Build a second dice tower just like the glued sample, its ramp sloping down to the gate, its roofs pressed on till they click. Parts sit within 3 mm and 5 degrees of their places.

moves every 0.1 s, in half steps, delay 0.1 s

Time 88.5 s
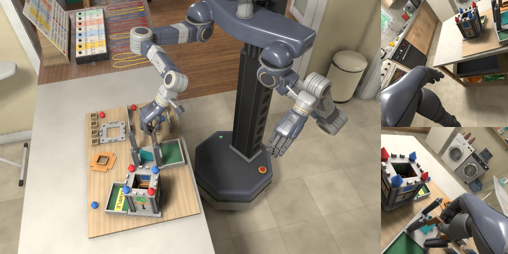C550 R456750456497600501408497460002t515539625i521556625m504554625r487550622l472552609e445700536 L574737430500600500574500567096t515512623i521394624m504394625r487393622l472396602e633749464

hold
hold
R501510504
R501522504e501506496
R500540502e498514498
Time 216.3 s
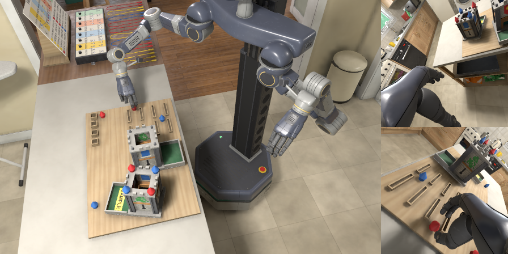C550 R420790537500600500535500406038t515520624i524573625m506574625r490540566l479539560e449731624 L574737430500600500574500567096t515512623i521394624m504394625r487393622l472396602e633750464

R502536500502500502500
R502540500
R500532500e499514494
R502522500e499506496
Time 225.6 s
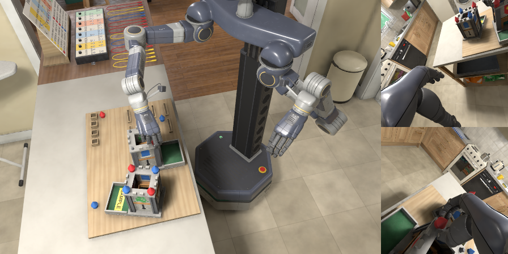C550 R458755449499600497546498411020t515530624i524564625m506566625r490540566l478539559e437707549 L574737430500600500574500567096t515512623i521394624m504394625r487393622l472396602e633750464

R500486502t500503500i500498500m500495500
R500494502502500500500t501507498i499497499m500497498r500500499
Rt500502500i500499500m500498500r501500500
R501506504t501507498i499497499m500496499r500500499
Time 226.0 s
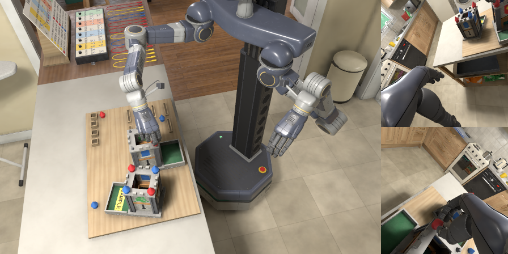C550 R458752449500600500546500411010t515535623i523559625m506561624r490540566l478539559e437706547 L574737430500600500574500567096t515512623i521394624m504394625r487393622l472396602e633750464

R501512504t502518493i499492497m500490496r500500497l501500498
R499514504t500502500i500499500m500499500r499500500l501500500
R499516504t500502500m500498500r500501499l500500499
R499520504r500501499l500500499e500506498
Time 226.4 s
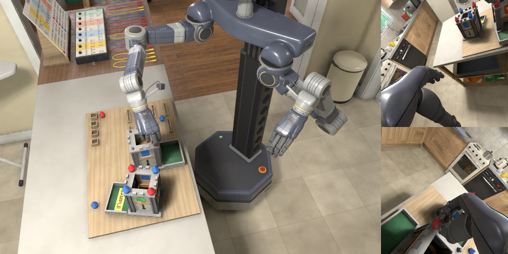C550 R458753449500600499546500411008t516536623i524558625m506560625r490540565l479539558e437707548 L574737430500600500574500567096t515512623i521394624m504394625r487393622l472396602e633750464

R500524502m500497499r500501498l500500498e500506498
R497524504m500496498r500500498e500506500
R499526504r500500498l500501498
R499526506i499498500r500501498
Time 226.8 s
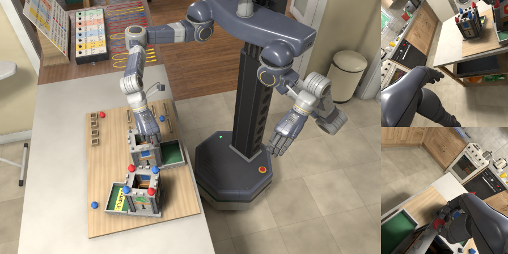C550 R458754449500600499546499411011t515534624i524559625m506562625r490541562l478540557e437707548 L574737430500600500574500567096t515512623i521394624m504394625r487393622l472396602e633750464

R499528504
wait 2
R497528506r500499500
hold
R499526506t500504499i500499499m500497499
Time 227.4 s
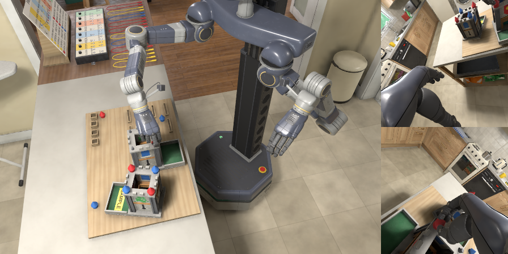C550 R458755448500600499546499411011t515534624i523559625m506561625r490541561l478540555e437707548 L575737430500600500574500567096t515512623i521394624m504394625r487393622l472396602e633750463

R499514506t500501500i500499500m500499500r500501500
R497498506t500499500i500501500m500501500
R497468504t500498500i500502500m500502500
R497440508t500497500i500504500m500504500
R484438524t500492500i500510500m500508500r500499501l500500501e498470516
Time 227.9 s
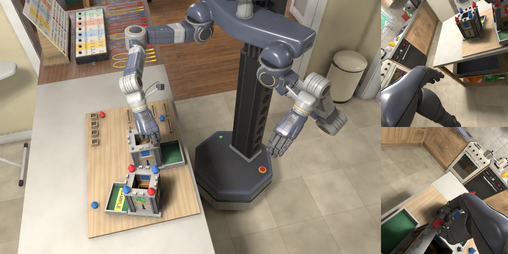C550 R457750449500600500546500411014t515532624i523560625m506563625r490542561l478540555e438704548 L574737430500600500574500567096t515512623i521394624m504394625r487393622l472396602e633750463

R465456541500502500500t500490500i500512500m500509500r500500502l500499502e491476535
R445486558500504500500t500491500r500500502l501499503e482496554
R432510573500504498500r500500502l501499503e477512569
R426526576r500500502e479522572
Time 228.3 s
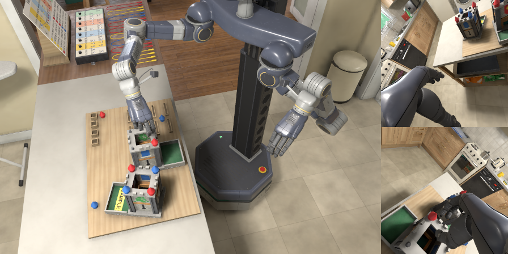C550 R446744461500600500544500410036t515521624i523573625m506572625r490541563l479539558e434702559 L574737430500600500574500567096t515512623i521394624m504394625r487393622l472396602e633750464

R428534574500502500500t500499501e482530564
R432536573500504500500r500499501e487530563
R432538575r500499501e491526559
R430540574500502500500r500499501e495528558
